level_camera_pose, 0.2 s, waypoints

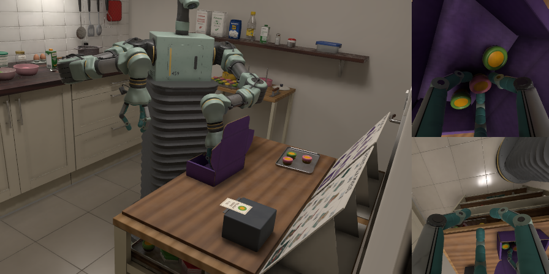R -214 463 1234, 0 100 0, 95 0 32, 42, tips 0 -29 147, 25 14 147, -25 15 147. L 107 594 1199, 23 97 -13, 90 -16 40, 35, tips 0 25 146, 23 -12 146, -23 -13 146. Base. Camera 1454, 3 37 93, 100 -8 0
R446616558500600500595500532042t500500500i500500500m500500500 L527649550523597487590484540035t500500500i500500500m500500500 B500500500

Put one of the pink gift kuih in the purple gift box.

R447616559 L527649550523597488590484540021t500498500i497501499m503502499 B500501500
